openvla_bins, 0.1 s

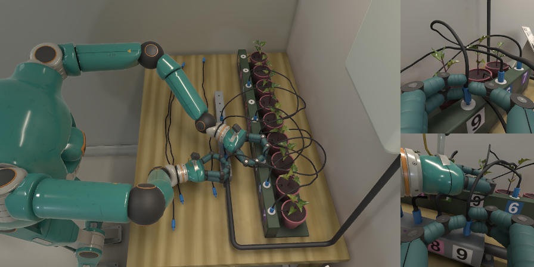R 95 99 1120, 96 -18 21, 28 65 -71, 3, tips 0 -10 128, 12 9 130, -12 11 131. L 210 76 1081, 82 47 -32, -57 73 -39, 3, tips 0 10 128, 12 -9 130, -12 -11 131. Base. Camera 1009, -1 -62 -78

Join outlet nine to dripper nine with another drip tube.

128 128 128 128 128 128 0 128 128 128 128 128 128 128 128 128 128 126 126 128 128 128 0 128 128 128 128 128 128 128 128 128 128 128 128
